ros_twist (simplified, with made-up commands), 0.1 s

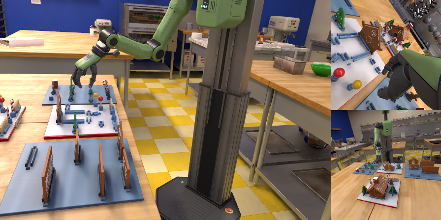R 563 -295 110, -4 -18 -98, 99 -16 -1, 37, tips 15 20 125, 24 72 125, 6 73 126, -10 40 66. Base. Camera 1191 747 471, -69 -62 -36, -69 72 8

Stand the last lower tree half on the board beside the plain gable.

twist: {linear: {x: 0.024, y: -0.179, z: 0.009}, angular: {x: 0.03, y: -0.05, z: -0.63}}
gripper: {position: 0.037}
thumb: {thumb_x: 0.000, thumb_y: 0.000, thumb_z: 0.000}
index: {index_x: 0.000, index_y: 0.000, index_z: 0.000}
middle: {middle_x: 0.000, middle_y: 0.000, middle_z: 0.000}
ring: {ring_x: 0.000, ring_y: 0.000, ring_z: 0.000}
cmd_vel: {linear: {x: 0.000, y: 0.000}, angular: {z: 0.00}}
